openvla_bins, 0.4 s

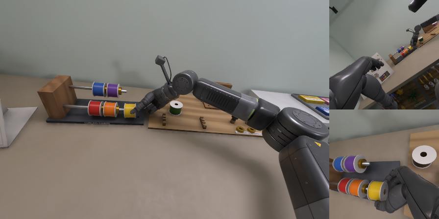R -115 1 530, -81 58 -5, -14 -12 98, 34, tips 15 12 124, 15 76 126, 7 45 63, -10 43 56, -22 42 51. L -333 158 -109, -9 40 91, -9 91 -41, 96, tips 15 12 123, 21 -106 124, 4 -106 125, -13 -107 122, -28 -104 102. Base. Head -24 20. Camera 1171, 13 -80 -59

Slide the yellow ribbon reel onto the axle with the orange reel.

102 127 124 128 128 128 49 128 128 128 128 128 128 128 128 128 128 128 128 128 128 128 128 128 128 128 128 128 255 128 128 128 128 128 128 128 128 128 128 128 128 128 128 128 128 128 128 128 128
